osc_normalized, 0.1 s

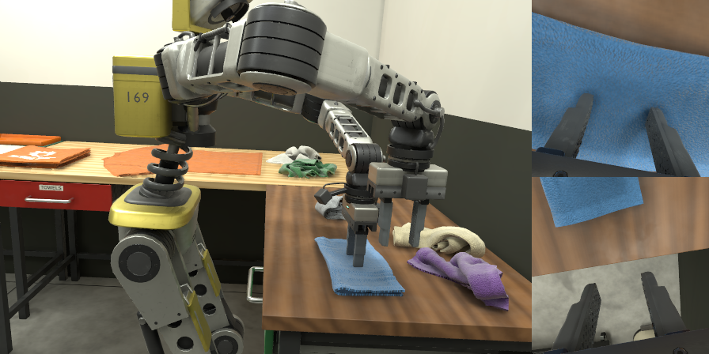R 413 -303 938, 0 0 -100, 100 3 0, 40. L 390 -117 827, 0 0 -100, -2 100 0, 51. Base. Camera 173 -966 1184, 2 97 -22, 100 -1 5

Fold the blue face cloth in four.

[0.000, 0.000, 0.000, 0.000, 0.000, 0.000, 0.28, 0.002, -0.001, -0.004, 0.000, 0.000, 0.000, 0.08, 0.000, 0.000, 0.000]
